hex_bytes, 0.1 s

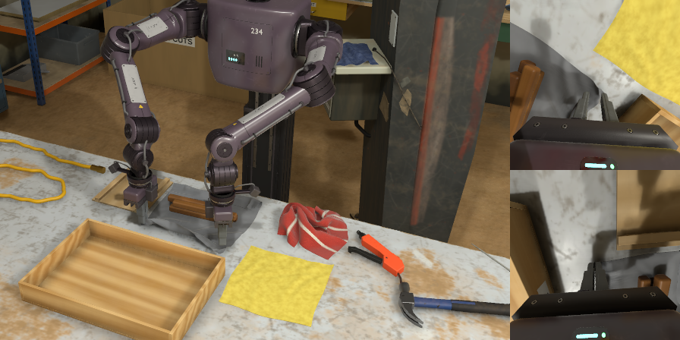R -286 1087 1478, 0 100 0, 37 0 93, 2. L -54 1071 1377, 0 100 -1, 11 -1 -99, 22. Base. Camera 1114, 2 53 85, 100 -3 0

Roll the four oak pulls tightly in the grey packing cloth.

800800800800800800F6A7FD80D81C806803746CDB800800800
